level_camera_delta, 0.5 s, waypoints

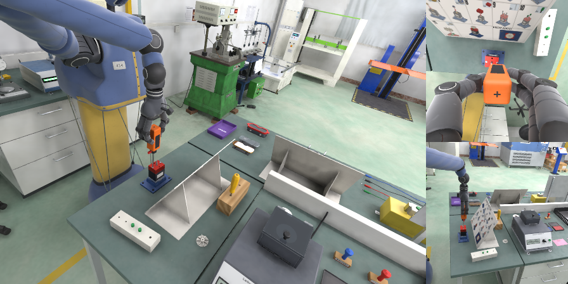R -163 535 769, 0 100 0, -54 0 -84, 35, tips 0 -29 176, 15 28 178, -15 29 177. Base. Camera 826, 9 57 82, 99 -15 0

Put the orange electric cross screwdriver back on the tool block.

R534406499500521501485t500526490i500475491m500478493 B500500500
